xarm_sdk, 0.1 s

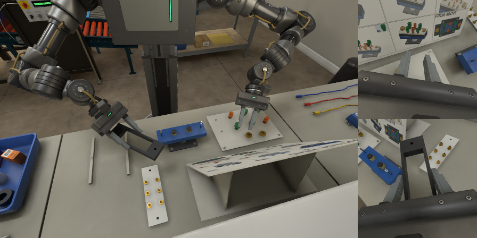R 542 -57 947, 38 67 -64, 87 -49 0, 59. L 473 355 916, 72 -26 -64, -34 -94 0, 28. Camera 867 91 1429, -64 2 -76, 2 100 0
right.set_servo_cartesian([541.6, -57.5, 947.1, 179.7, -50.1, 60.9])
right.set_gripper_position(458)
left.set_servo_cartesian([472.8, 355.3, 915.7, 179.8, -50.1, -20.0])
left.set_gripper_position(219)

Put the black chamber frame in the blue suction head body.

right.set_servo_cartesian([507.8, -34.7, 959.1, 179.7, -50.0, 71.7])
right.set_gripper_position(381)
left.set_servo_cartesian([472.7, 355.5, 915.7, 179.8, -50.1, -20.0])
